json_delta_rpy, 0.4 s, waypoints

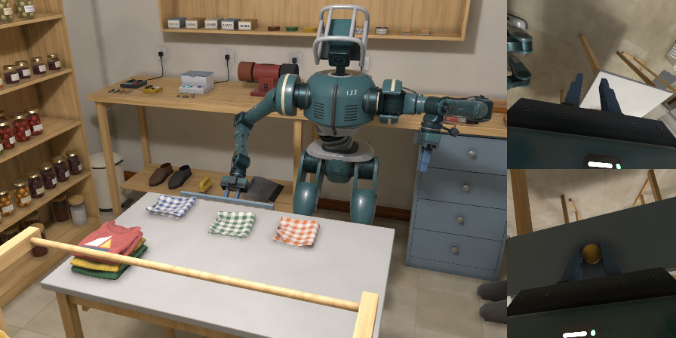R 389 -375 722, 80 0 -60, 0 100 1, 32. L 410 350 987, 26 -8 -96, 95 19 24, 29. Base. Camera 1990 284 1661, -86 -30 -41, -31 95 -2

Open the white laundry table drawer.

{"right": {"position": {"x": -58.7, "y": -0.3, "z": -0.8}, "rotation": {"roll": -0.7, "pitch": 0.9, "yaw": 0.0}, "grip": 0.00}, "left": {"position": {"x": -1.2, "y": -0.1, "z": 0.8}, "rotation": {"roll": 0.0, "pitch": -0.1, "yaw": 0.0}}}
